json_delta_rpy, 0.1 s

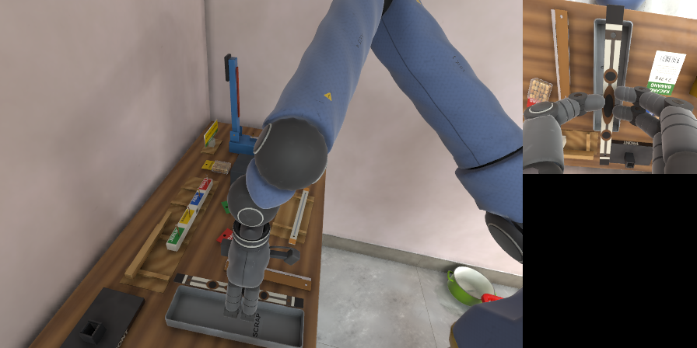R 625 -281 142, 1 0 -100, 34 94 0, 11, tips 0 -19 158, 15 15 160, -15 15 160. Base. Camera 683 -2 679, -19 -76 -62, -98 18 7

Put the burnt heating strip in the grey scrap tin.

{"arm": {"position": {"x": -0.5, "y": -0.8, "z": -6.1}, "rotation": {"roll": 0.8, "pitch": 1.7, "yaw": 0.0}, "grip": 0.00}}
